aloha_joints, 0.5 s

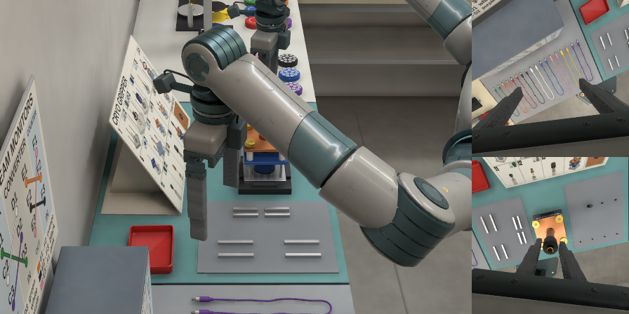R joints 121 24 -107 100 -63 83 70, 569 -80 1039, 0 0 -100, -1 -100 0, 39. L joints 162 64 -134 87 -65 116 -163, 451 560 1212, 0 0 -100, 0 -100 0, 128. Torso joints 608. Base. Camera 105 1450 1979, 27 -77 -58, -94 -34 1
[2.834, 1.122, -2.335, 1.511, -1.127, 2.020, -2.849, 1.00, 2.116, 0.422, -1.860, 1.740, -1.097, 1.451, 1.230, 0.30, 0.608, 0.000, 0.000, 0.000]

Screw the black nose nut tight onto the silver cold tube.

[2.834, 1.124, -2.335, 1.513, -1.127, 2.019, -2.849, 1.00, 1.993, 0.444, -1.687, 1.735, -1.185, 1.578, 0.084, 0.30, 0.609, 0.000, 0.000, 0.000]
